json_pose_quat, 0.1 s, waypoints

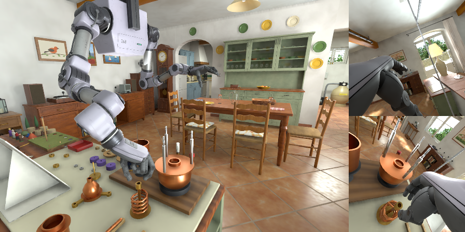R 481 -427 151, 0 0 -100, 71 71 0, 33, tips 15 23 125, 23 71 125, 5 71 125, -11 40 66, -27 38 59. L 457 249 426, 66 -26 -71, -75 -13 -65, 96, tips 15 12 123, 26 -105 124, 5 -106 125, -16 -106 122, -40 -102 103. Base. Camera 836 -771 467, -51 83 -25, 85 52 -1
{"right": {"position": [0.481, -0.427, 0.151], "rotation": [0.002, -0.384, -0.923, 0.002], "gripper": 0.033, "thumb": [0.015, 0.023, 0.125], "index": [0.023, 0.071, 0.125], "middle": [0.005, 0.071, 0.125], "ring": [-0.011, 0.040, 0.066], "little": [-0.027, 0.038, 0.059]}, "left": {"position": [0.457, 0.249, 0.426], "rotation": [0.146, -0.663, 0.643, -0.354], "gripper": 0.096, "thumb": [0.015, 0.012, 0.123], "index": [0.026, -0.105, 0.124], "middle": [0.005, -0.106, 0.125], "ring": [-0.016, -0.106, 0.122], "little": [-0.040, -0.102, 0.103]}, "base": [0.000, 0.000, 0.000]}

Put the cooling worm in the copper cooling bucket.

{"right": {"position": [0.481, -0.427, 0.141], "middle": [0.005, 0.069, 0.125], "ring": [-0.012, 0.040, 0.064]}, "left": {"position": [0.457, 0.248, 0.426], "rotation": [0.148, -0.661, 0.644, -0.355]}}
